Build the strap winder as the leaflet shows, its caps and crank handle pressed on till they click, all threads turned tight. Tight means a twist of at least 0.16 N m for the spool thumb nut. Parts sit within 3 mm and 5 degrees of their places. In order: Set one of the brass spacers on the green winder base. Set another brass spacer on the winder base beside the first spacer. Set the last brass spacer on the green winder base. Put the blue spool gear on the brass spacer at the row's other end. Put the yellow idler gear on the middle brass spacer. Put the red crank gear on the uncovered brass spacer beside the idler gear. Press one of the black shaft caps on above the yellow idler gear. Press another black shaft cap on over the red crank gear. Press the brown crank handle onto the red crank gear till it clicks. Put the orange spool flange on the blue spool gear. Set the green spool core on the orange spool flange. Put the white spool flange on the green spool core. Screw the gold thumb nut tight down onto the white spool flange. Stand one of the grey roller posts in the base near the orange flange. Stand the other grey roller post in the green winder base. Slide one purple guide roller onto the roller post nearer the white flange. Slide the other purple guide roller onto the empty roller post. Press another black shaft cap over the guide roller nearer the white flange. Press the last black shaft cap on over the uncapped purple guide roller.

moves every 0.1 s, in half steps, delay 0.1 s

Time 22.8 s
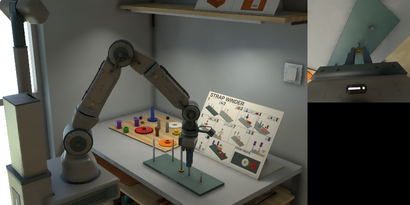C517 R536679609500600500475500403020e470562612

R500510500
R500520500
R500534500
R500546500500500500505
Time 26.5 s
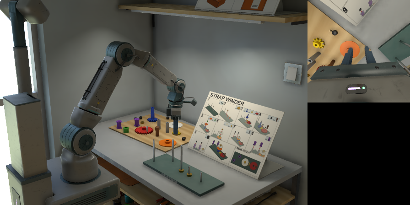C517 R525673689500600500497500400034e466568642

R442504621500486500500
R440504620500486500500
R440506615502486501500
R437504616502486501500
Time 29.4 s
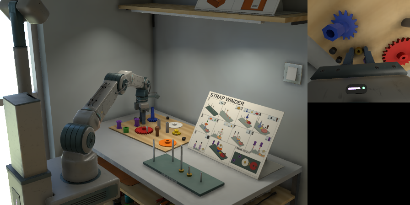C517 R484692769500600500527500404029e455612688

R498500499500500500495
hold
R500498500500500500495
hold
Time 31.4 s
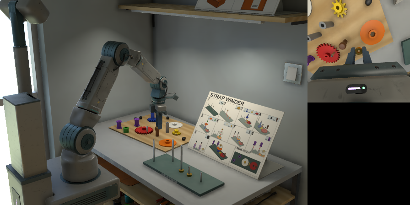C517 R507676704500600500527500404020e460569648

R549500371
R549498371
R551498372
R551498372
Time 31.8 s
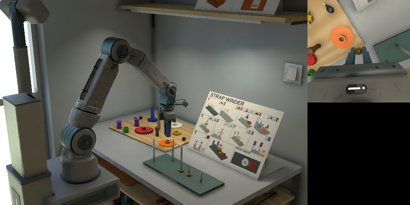C517 R517675677500600500527500404020e462563635

R551500372
R549498371
R549498371
R548498373
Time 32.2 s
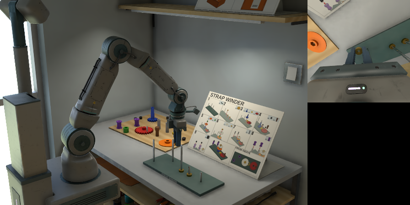C517 R527675649500600500527500404020e464561624

R549500371
R550500373
R548500377
R546502382
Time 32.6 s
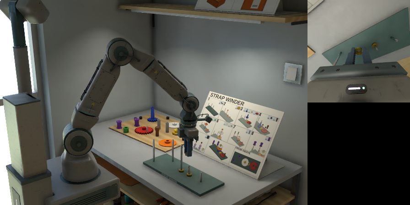C517 R537675622500600500527500404020e468561615

R542506392500500500500
R538510405
R528514427
R518516451
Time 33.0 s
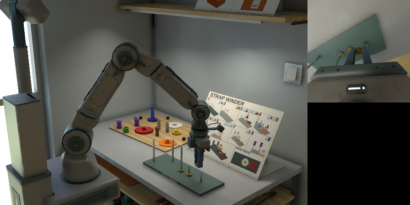C517 R545677600500600500527500404020e474564607

R509512475
hold
hold
hold
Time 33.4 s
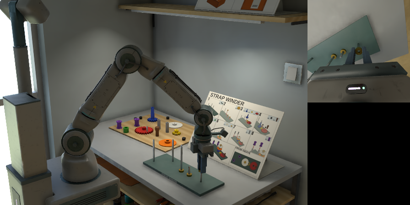C517 R547679596500600500527500404020e477566604

R500498500
hold
hold
R500498500
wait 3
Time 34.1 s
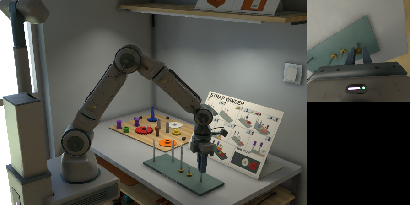C517 R547678596500600500527500404020e477566604

R501504503
R501508503499500502500
R501514503
R500520500
R498534499
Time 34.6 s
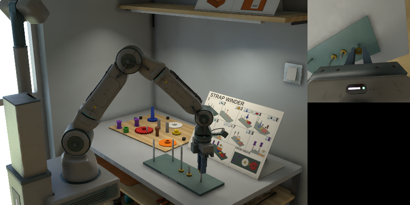C517 R547680596499600500527500404020e478567605

R500546500
R500546500
R500538500
R500522500
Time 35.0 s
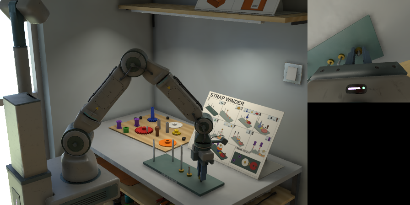C517 R547688596499600500527500404020e483570604

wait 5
R498502499
hold
hold
R500502500500500500511
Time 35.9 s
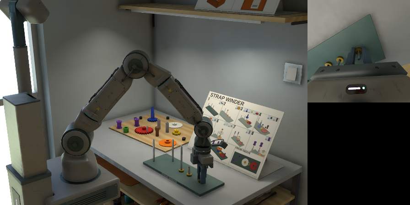C517 R547691596500600500527500404020e484571604

hold
hold
hold
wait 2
R500478500
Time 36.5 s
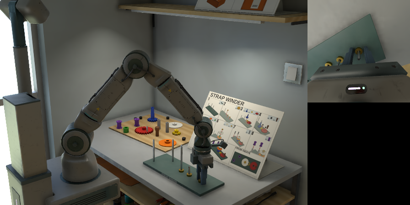C517 R547691596500600500527500404031e484571604

R500456500
R499436502
R495432511500500500497
R487434544
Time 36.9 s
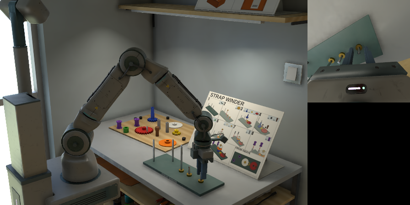C517 R547683596500600500527500404031e480568605

R476444583500498500500
R468460615502486496500
R465474629503474493500
R464484635504470491500
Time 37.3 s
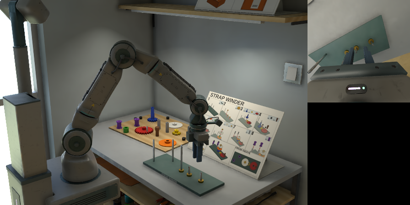C517 R543672612501600500531500405028e470562610

R463490637504474491500
R463494637506476492500
R463494637505478494500
R463494637505478494500
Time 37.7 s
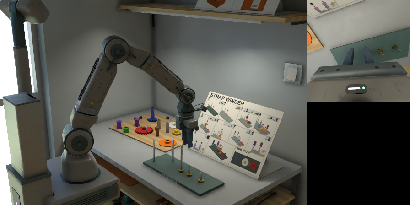C517 R536669640507600504549500413028e463559617

R463494637505480494500
R461494636505480494500
R463492637504480495500
R463492637506478496500
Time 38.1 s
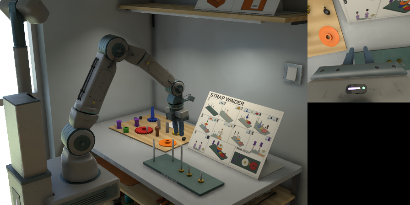C517 R528668669511599508562500421028e460559625

R463494637507478494500
R463494637507478494500
R462494639507480494500
R463494637506480496500
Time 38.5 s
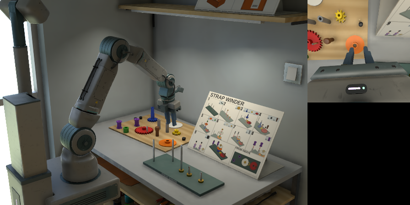C517 R521666698513598514573500432028e461563635

R461492636506478496500
R461492636509478495500
R461492636509480495500
R461492636509478495500
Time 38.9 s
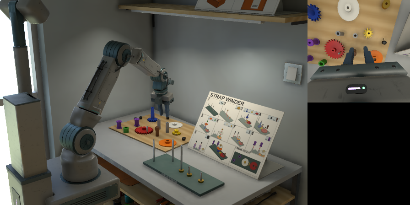C517 R513665727513597520583500444028e462570648

R460494638509476495500
R463496632511470496500
R463496628511468496500
R468500615508478497500
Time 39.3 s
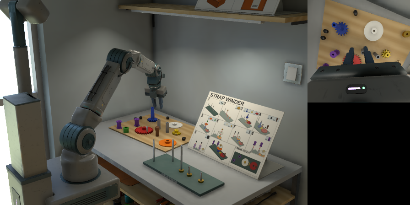C517 R505664756512595528592500460028e463581663

R470504601
R479512576503498499500
R487514553
R495510526
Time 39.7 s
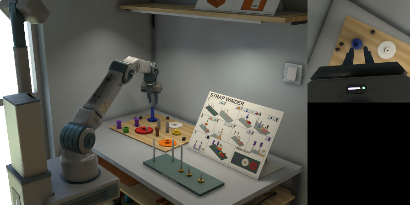C517 R499665777510594532595500470028e463596677

hold
hold
hold
R499514502
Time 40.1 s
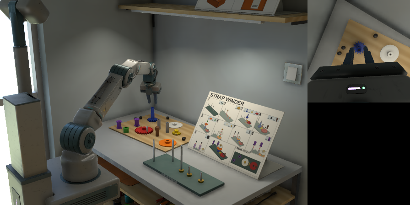C517 R498666781510594532595500470028e462600680

R499528502
R499540502
R502542501
R502540501
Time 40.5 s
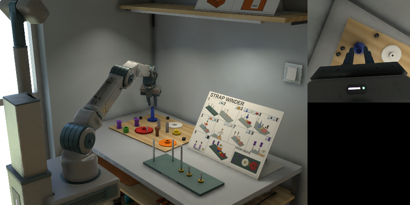C517 R498671781510594532595500470028e462602680

R502532501
R500518500
R500506500
hold
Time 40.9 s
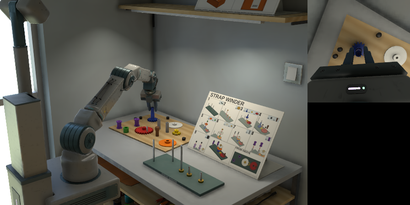C517 R499678781510594532595500470028e463604681

R500500500500500500495
hold
R500498500500500500495
hold
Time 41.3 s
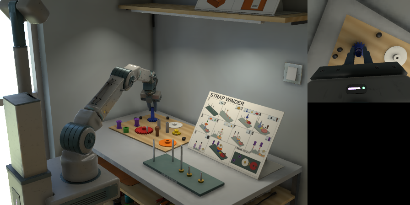C517 R498678781510594533595500470023e463604681

R500500500500500500495
hold
R500500500500500500495
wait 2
R500478496
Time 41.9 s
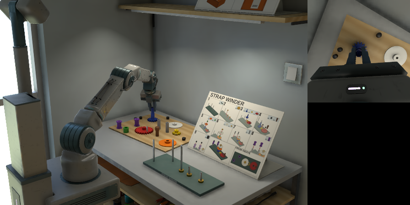C517 R498678781511594532595500470015e463604681

R501454487
R508430462
R515424432
R521432400500496500500e516400411
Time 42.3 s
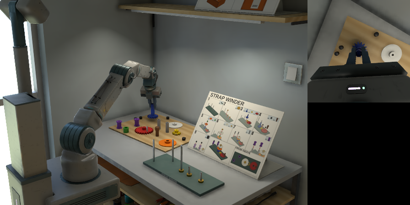C517 R499670778511594533595500470015e463598678

R522448381500490500500e520402397
R525464371499486502500e517414394
R526472369499484502500
R526480367497486501500
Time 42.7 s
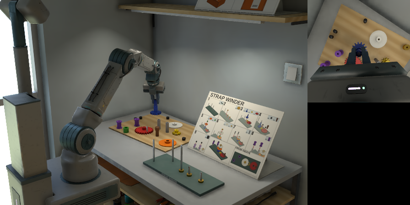C517 R503659758509594534596500474015e466578657

R526482367497488501500
R526484367500488500500
R526484367500488500500
R526482367499488502500
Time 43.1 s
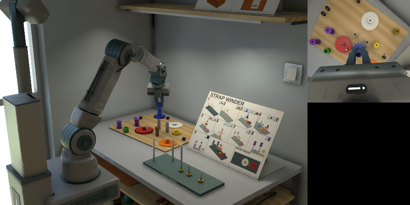C517 R508654727506594534599500484015e465565636

R527482370499488502500
R528484368497488501500
R526484367498490499500
R526482367500490500500
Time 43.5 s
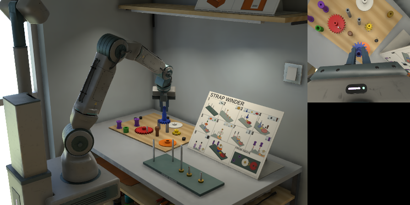C517 R514650699502594534600500493015e459558619

R526482367499488502500
R527482370499488502500
R527484370500488500500
R527482370500488500500
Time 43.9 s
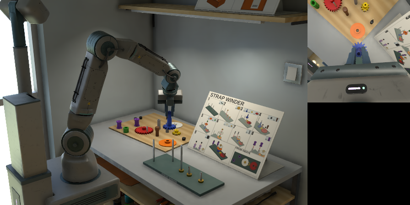C517 R519647671499594535600500501015e451554609

R526484367498488499500
R526486374497484501500
R523488379500482500500
R524492388500488500500
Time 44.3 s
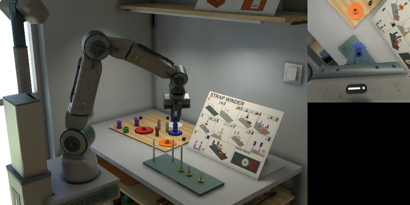C517 R524643644496594534599500510015e448553603

R522496401
R516504426
R511510450
R505508474
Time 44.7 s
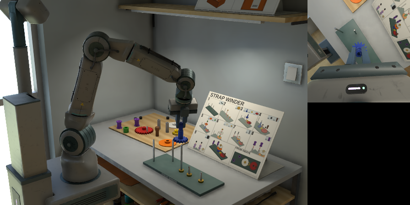C517 R528643623495594534599500515015e449554599

hold
R500500500
hold
hold
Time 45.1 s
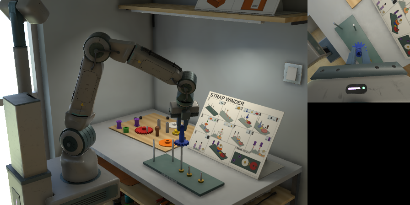C517 R528644620495594534599500515015e450554598

hold
R499502502
R500506504
R500514504
R499520502
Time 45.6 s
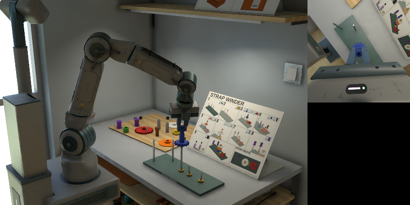C517 R528645620495594534599500515015e451554598

R500524500
R500524500
R500516500
hold
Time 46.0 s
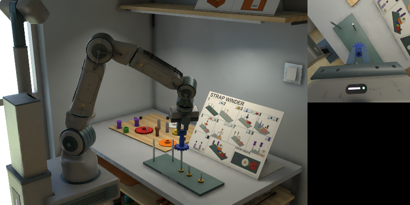C517 R528650620495594534599500515015e453555598

hold
R500516500
R500538500
R500558500
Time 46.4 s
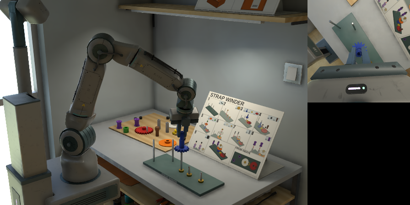C517 R528652620495594534599500515015e453555597

R500568500
R500572500
R500570500e539518480
R500558500
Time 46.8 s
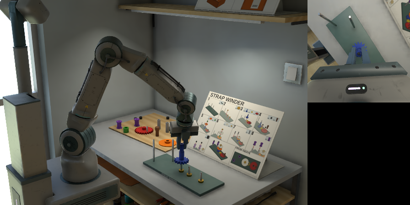C517 R528666620495594534599500515015e460558595

R499544497
R500524500
R500508500
hold
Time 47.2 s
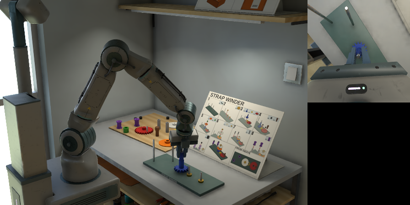C517 R528674620495594534599500515015e466560593

hold
R500500500500500500510
hold
hold
hold
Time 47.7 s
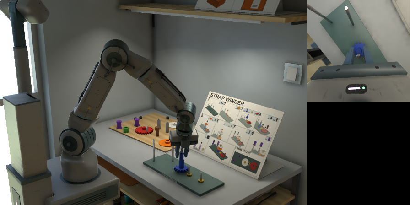C517 R528674620495594534599500515025e466560593

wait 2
R500480500
R500458500
R500442500
R499440502
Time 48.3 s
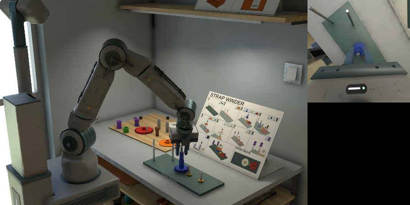C517 R528670620495594534599500515025e463559593

R499444517
R498454539499500502509
R499478576497504501500
R503500606494508499500
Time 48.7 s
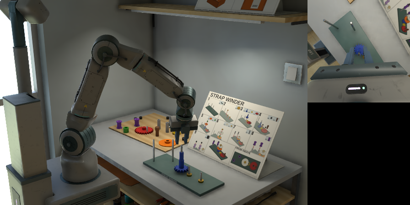C517 R528658624495594534599500515033e457556597

R502514623487514499500
R501516625484518497500
R500518627484518497500
R500520627487516499500
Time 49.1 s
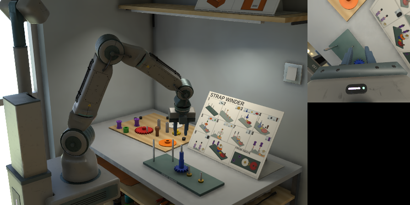C517 R529660648498597526600500506034e460557605

R501522625489516500500
R501520625489516500500
R498520626489514500500
R498522626488514501500
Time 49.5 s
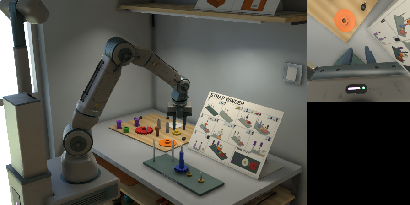C517 R529664671500598518600500496034e468562619

R499522624487516501500
R500522623484518502500
R500526618484518502500
R499530609486518502500
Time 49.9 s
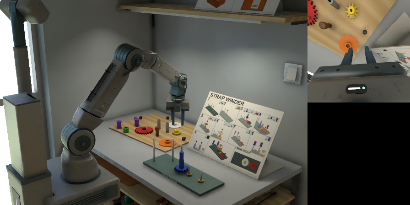C517 R529669701501600507599501484034e476572638

R499536596
R500540583498504499500
R501540557
R501538533
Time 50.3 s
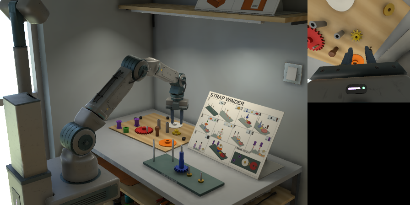C517 R530676722500600500597500476034e480587656

R501522513
hold
hold
hold
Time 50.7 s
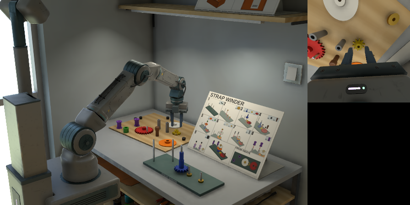C517 R530681727500600500597500476034e481592660

hold
hold
R500518500
R500534500
R499542502
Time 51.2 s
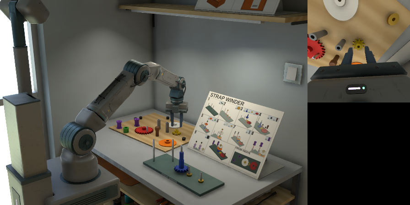C517 R530682726500600500597500476034e481592660

R499536502
R500522500
R500508500
hold
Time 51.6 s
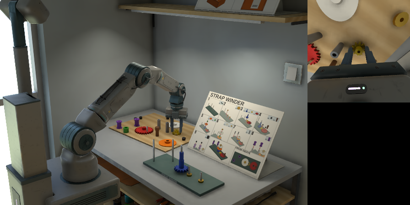C517 R530690727500600500597500476034e482595661

R500500500500500500495
hold
R500500500500500500495
hold
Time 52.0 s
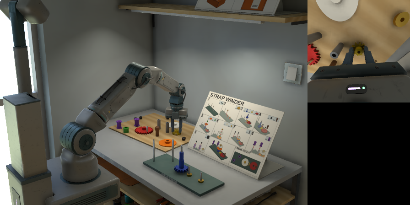C517 R530690727500600500597500476029e482595661

R500500500500500500495
hold
R501500498500500500495
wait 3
R501480498
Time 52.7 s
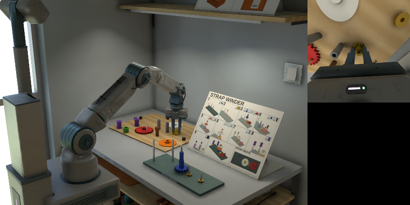C517 R529690727500600500597500476021e482595661

R502454496
R503422488
R504406476
R509408449500508500500
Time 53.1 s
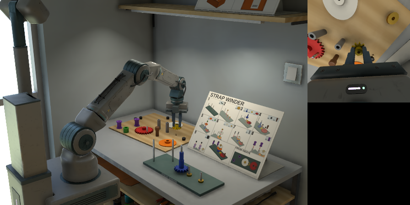C517 R530679725500600500597500476021e481592659

R515424428499520502500
R518452420499544502500
R518476420499568502500
R520492406500578500500
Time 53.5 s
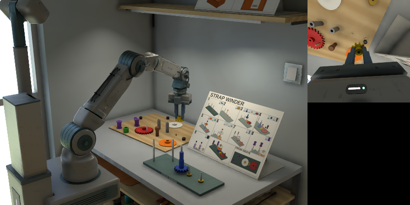C517 R533665711500600500589500454021e477580649

R522498387500580500500
R523500375500580500500
R524502373497580501500
R522504376497580501500
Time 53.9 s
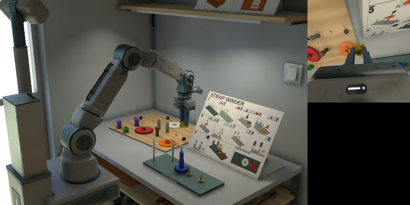C517 R537665690500600501555501416021e473571639

R520504382500580500500
R516504387500580500500
R511504391500580500500
R510504393498576499500
